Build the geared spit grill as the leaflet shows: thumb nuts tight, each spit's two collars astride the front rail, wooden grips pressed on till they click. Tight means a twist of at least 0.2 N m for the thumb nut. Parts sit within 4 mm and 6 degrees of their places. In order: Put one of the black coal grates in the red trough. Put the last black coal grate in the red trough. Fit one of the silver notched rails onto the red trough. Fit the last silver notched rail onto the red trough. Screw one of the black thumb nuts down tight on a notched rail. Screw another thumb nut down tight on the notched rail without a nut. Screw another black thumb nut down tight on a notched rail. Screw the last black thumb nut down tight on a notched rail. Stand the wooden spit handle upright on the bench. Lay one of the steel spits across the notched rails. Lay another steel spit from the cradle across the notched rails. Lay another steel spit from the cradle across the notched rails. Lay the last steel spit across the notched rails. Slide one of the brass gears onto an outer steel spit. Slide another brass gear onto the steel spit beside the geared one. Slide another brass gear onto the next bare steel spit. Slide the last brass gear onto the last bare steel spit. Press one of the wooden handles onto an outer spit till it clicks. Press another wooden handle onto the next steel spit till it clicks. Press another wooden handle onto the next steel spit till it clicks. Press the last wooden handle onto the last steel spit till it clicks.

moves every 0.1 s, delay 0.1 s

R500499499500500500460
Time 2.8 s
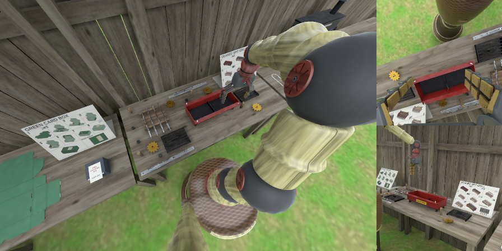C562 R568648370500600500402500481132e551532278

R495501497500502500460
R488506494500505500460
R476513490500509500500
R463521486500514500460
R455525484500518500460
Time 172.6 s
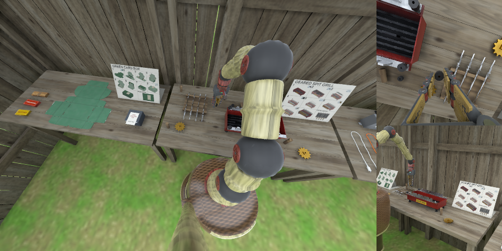C562 R557693395499600501402499479025e552554316

R556498486500475499500
R556499486500475499500
R556499486500476499500
R556498486500476499500
R556498486500475499500
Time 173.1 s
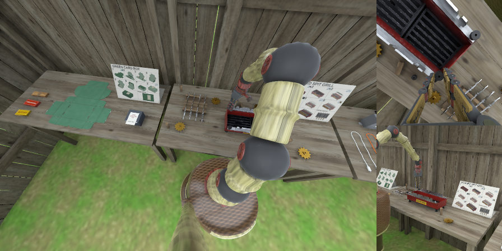C562 R586693388499600500421499439025e564554313

R556498486500475498500
R555499486500475498500
R554499486500475499500
R555499486500475499500
R556498486500475499500
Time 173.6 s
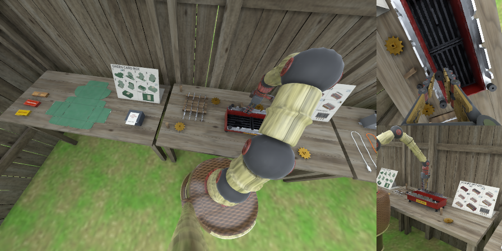C562 R614693382499600500455500411025e577556311

R555498485500475499500
R555498486500475499500
R555498486500475499500
R555498487500475499500
R555498489500475499500
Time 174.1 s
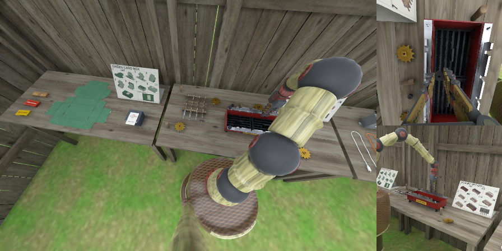C562 R643693375499600500498500400025e591560309

R554499492500476499500
R549498500500478499500
R540498507501481499500
R524498512501486499500
R510498511500491499500
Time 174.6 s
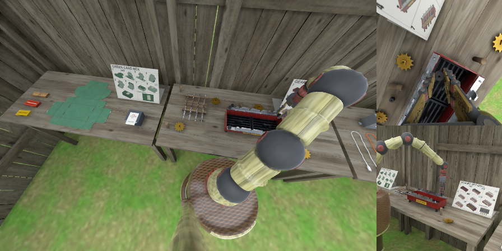C562 R668693374499600500538500407025e604569311

R502497507
hold
hold
R499499498501500500500
hold
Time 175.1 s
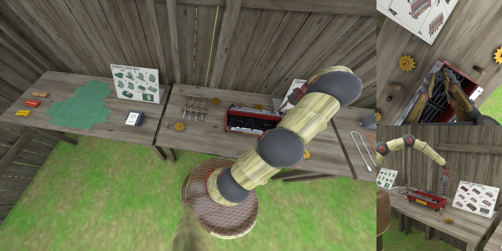C562 R672693377500600500545500411025e606572312

hold
hold
hold
R498497499
hold
R498498499
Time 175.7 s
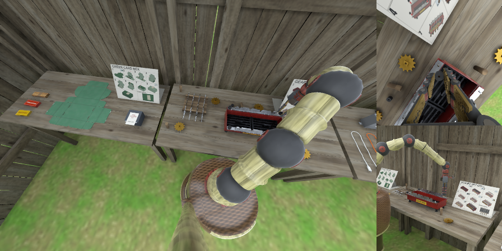C562 R671693377500600500545500411025e606572312

hold
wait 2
R504499502
R510500505
R512503505
R509504504
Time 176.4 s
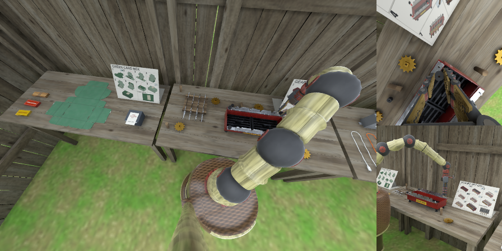C562 R673693378500600500545500411025e607573314

R504504502
R501502500
R500502498
R500501498
R500500499
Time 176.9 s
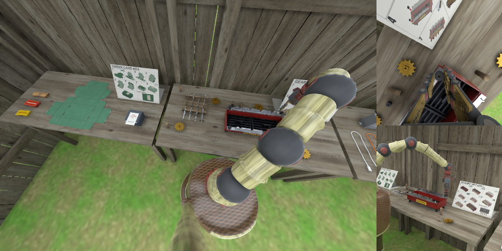C562 R676696380500600500545500411025e609577315

R499500500
R498499500
R497499499
R498498498
R498498497
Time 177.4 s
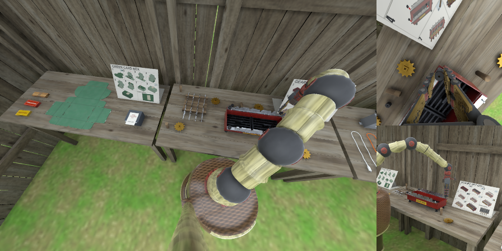C562 R676697380500600500545500411025e609577315

R499498497
R500499498
hold
R499500499
hold
